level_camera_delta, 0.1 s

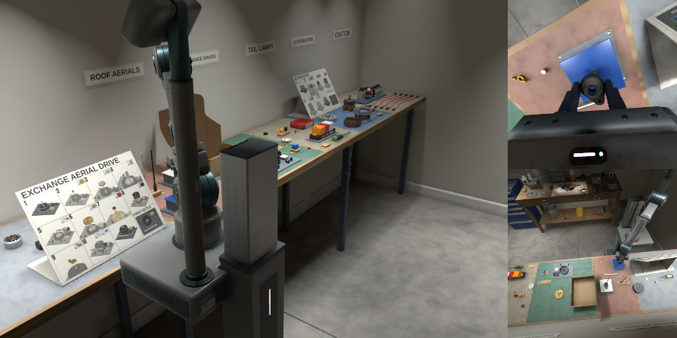R -277 679 1532, -1 100 1, -85 0 -53, 41. Base. Camera 1637, -1 38 93, 100 2 0

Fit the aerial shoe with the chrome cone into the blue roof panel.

R499503497500499500490 B500500500
